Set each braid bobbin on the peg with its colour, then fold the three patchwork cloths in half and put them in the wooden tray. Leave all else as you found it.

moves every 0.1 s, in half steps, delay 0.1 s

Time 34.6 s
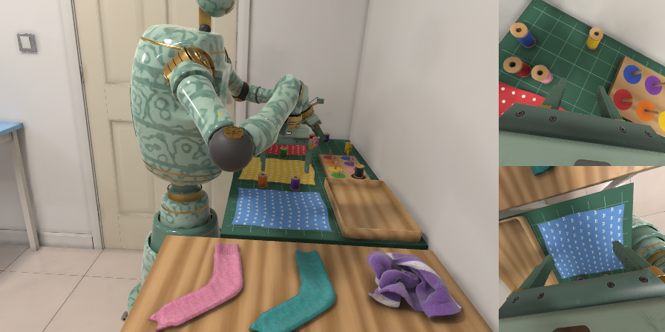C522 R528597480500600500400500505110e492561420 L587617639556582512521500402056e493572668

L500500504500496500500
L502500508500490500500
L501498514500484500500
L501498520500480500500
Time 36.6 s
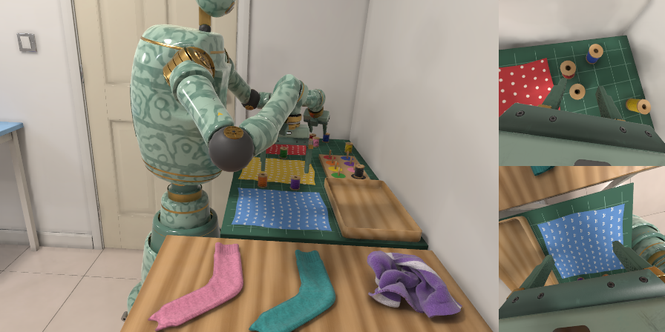C522 R528597480500600500400500505110e492561420 L588617663524582551591500458056e505579656

L498498504
hold
hold
hold
L500508502
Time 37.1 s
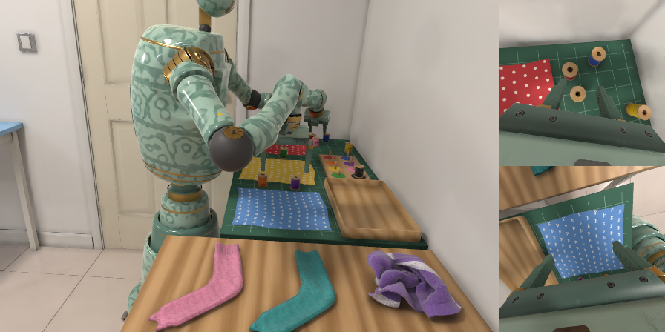C522 R528597480500600500400500505110e492561420 L587617664522582552592500461056e506579655

L498516502
L498530500502498500500
L496540500
L498546500
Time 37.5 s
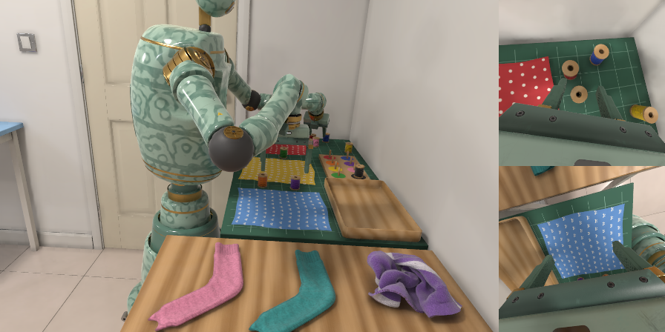C522 R528597480500600500400500505110e492561420 L587622664522582553592500462056e505580655

L498544500
L498534500
L498524500
hold
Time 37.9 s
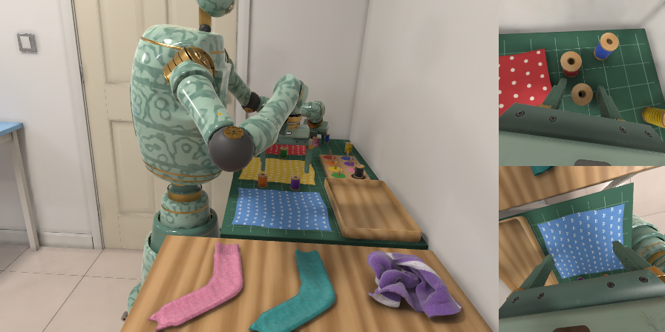C522 R528597480500600500400500505110e492561420 L587630664521582553593500462056e505582653

L500502500
hold
hold
L500498500500500498497
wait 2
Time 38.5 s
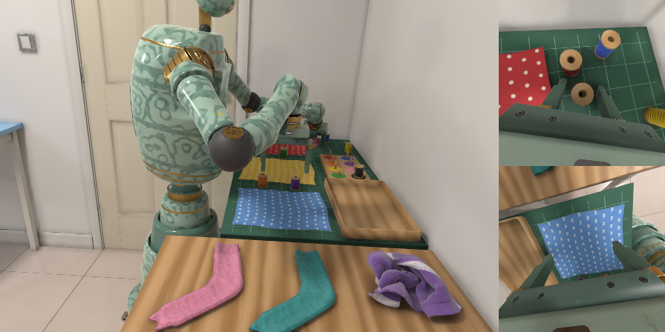C522 R528597480500600500400500505110e492561420 L587631664522582553592500462056e505582653

L498500500500500500497
hold
L500500500500500500497
L500498500
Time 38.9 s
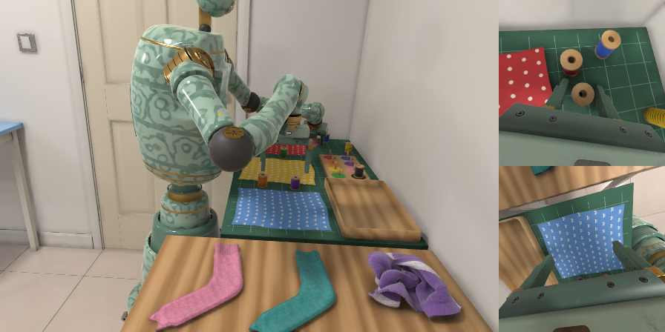C522 R528597480500600500400500505110e492561420 L587631664522582553593500462050e504582653

L500498498500500500497
hold
L500500500500500500497
hold
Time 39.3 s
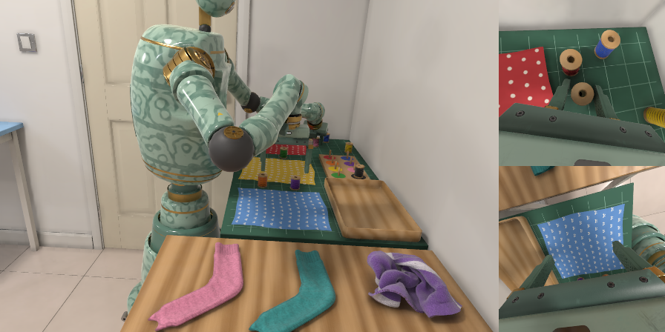C522 R528597480500600500400500505110e492561420 L587631664522582553593500462044e505582653

L498498500500500500497
L498498500
L498498500500500500497
L500500500
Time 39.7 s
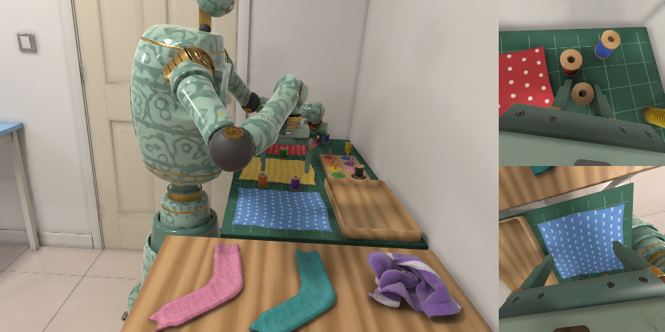C522 R528597480500600500400500505110e492561420 L587631664522582554593500462038e505582653

L500500500500500500497
hold
L500500500500500500497
hold
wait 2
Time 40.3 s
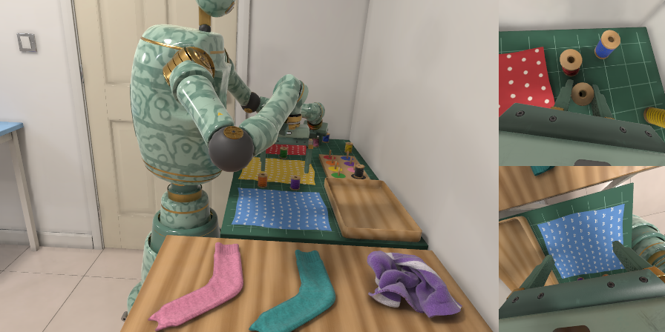C522 R528597480500600500400500505110e492561420 L587631664522581554593500462033e505582653

hold
L500488500
L498474500
L500454500
L498440500
L500424500
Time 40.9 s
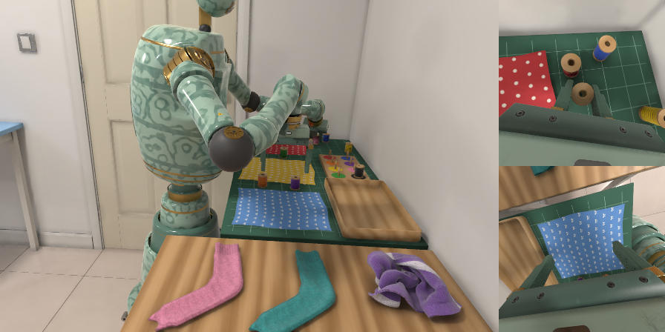C522 R528597480500600500400500505110e492561420 L587626664522582553592500462033e505581654

L500420496500502500500
L507436476500510500500
L514460455500520500500
L519482435500528502500
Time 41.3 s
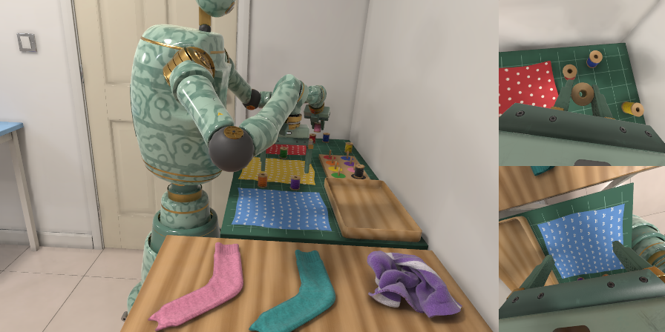C522 R528597480500600500400500505110e492561420 L588611662524582553591499459033e506579655

L522494425500532502500
L524500421500532500500
L524500421500532500500
L524500419500534500500
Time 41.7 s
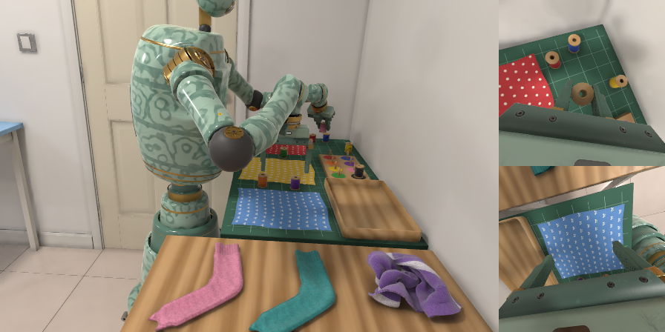C522 R528597480500600500400500505110e492561420 L592609647534582546580500440033e509580652

L524500419500534500500
L522500421500534500500
L522500417498534500500
L522500419498532500500
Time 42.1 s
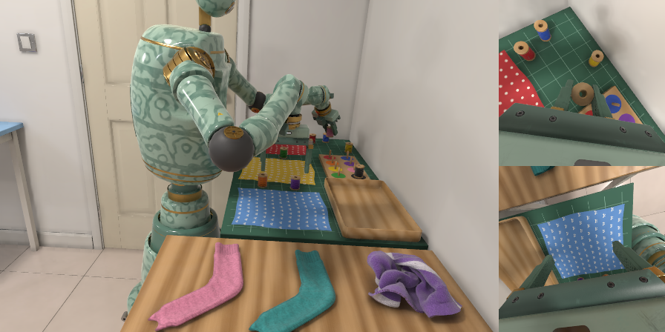C522 R528597480500600500400500505110e492561420 L597609630544582537563501423033e513580647

L522500417498534500500
L522500421500534500500
L520500419500534500500
L520498419498532500500
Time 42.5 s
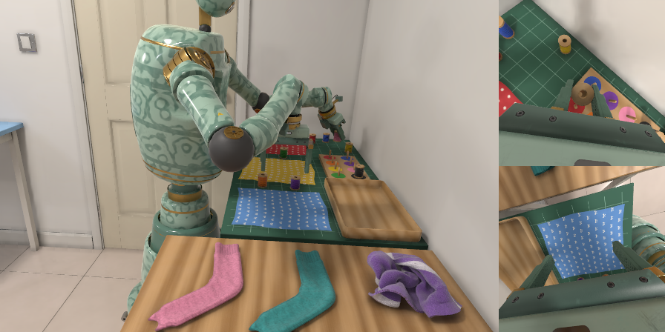C522 R528597480500600500400500505110e492561420 L602609613552582525543501410033e517580642

L520500419498532500500
L520500419498534498500
L520500417500534498500
L520498419500534500500
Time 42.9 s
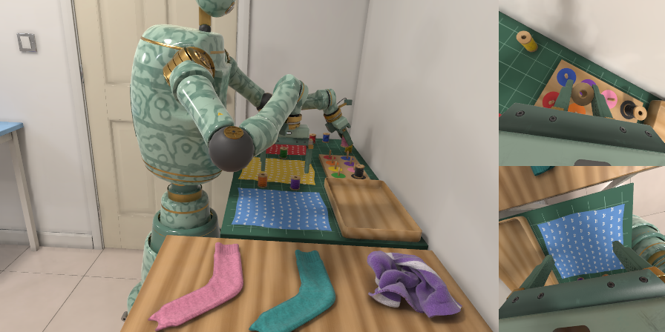C522 R528597480500600500400500505110e492561420 L607610596556582511520500402033e522579636

L518502421498532500500
L515512435498524500500
L513520449500516500500
L508522466
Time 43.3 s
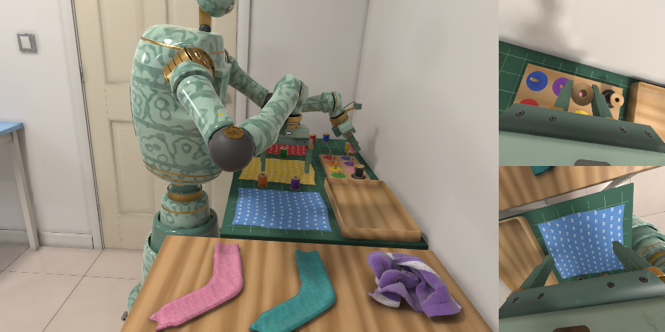C522 R528597480500600500400500505110e492561420 L611611580557582499498500400033e526578629

L503520478
L500512492
hold
hold
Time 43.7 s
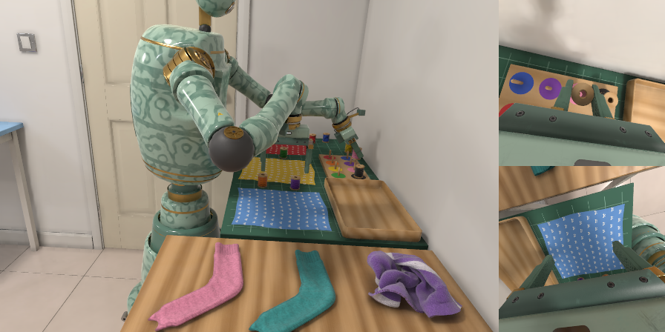C522 R528597480500600500400500505110e492561420 L612615575557582497495500400033e527578625

hold
hold
L500504500
L500508500
L500510500
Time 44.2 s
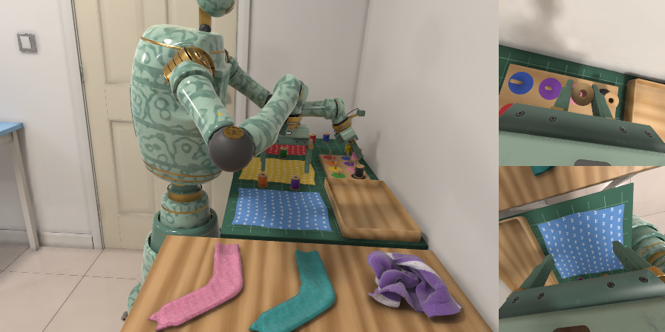C522 R528597480500600500400500505110e492561420 L612616575557582497495500400033e527579625

L500510500
L500512500
L500512500
L500510500
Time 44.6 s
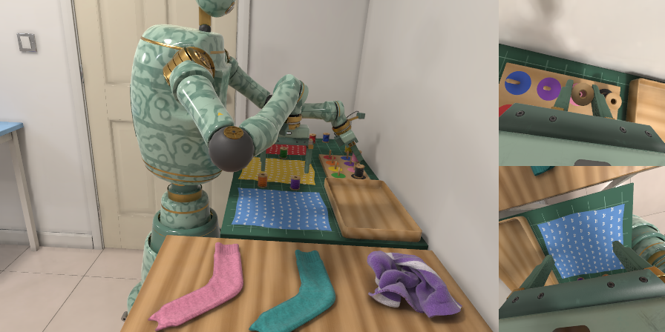C522 R528597480500600500400500505110e492561420 L612618575557582497495500400033e527579624

L498510500
L498510500
L500510502
L500510502
